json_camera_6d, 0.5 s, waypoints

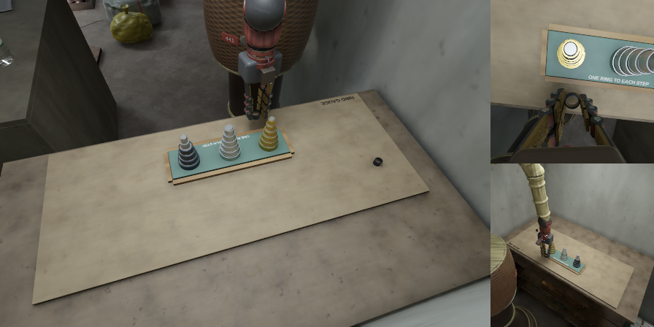R 30 -146 775, -3 57 82, -90 35 -27, 26. Camera 635, 3 -56 -83
{"arm": {"position": [0.030, -0.146, 0.775], "rotation": [0.441, 0.745, -0.500, -0.897, 0.350, -0.271], "gripper": 0.026}}

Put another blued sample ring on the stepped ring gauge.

{"arm": {"position": [-0.082, -0.121, 0.649], "rotation": [0.329, 0.785, -0.525, -0.944, 0.258, -0.206], "gripper": 0.017}}
